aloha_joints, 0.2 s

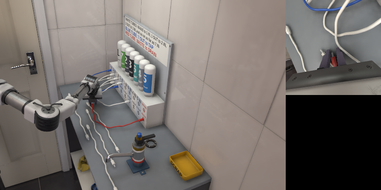R joints 58 78 -95 108 88 -65 -26, 740 76 17, 13 44 -89, 96 -28 0, 20. Torso joints 646. Base. Camera 421 -1169 856, 40 75 -52, 90 -44 5
[1.009, 1.356, -1.652, 1.882, 1.544, -1.126, -0.449, 0.18, 0.646, 0.000, 0.000, 0.000]

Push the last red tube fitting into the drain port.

[1.044, 1.364, -1.661, 1.894, 1.561, -1.124, -0.476, 0.18, 0.646, 0.000, 0.000, 0.000]
